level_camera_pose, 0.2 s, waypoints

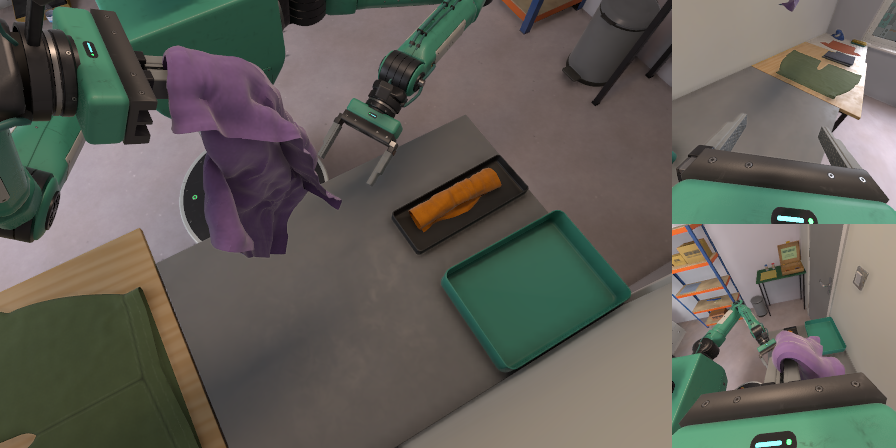R -123 326 304, 76 51 42, 48 1 -88, 2. L 8 765 485, -52 42 -75, -82 0 57, 106. Base. Camera 1767, -2 91 42, 100 2 0
R469582326576551542548501412002 L502691371448542425418500557106 B500500500

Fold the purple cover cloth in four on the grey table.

R469582326576551542548501412000 L503688367442537428422499563106
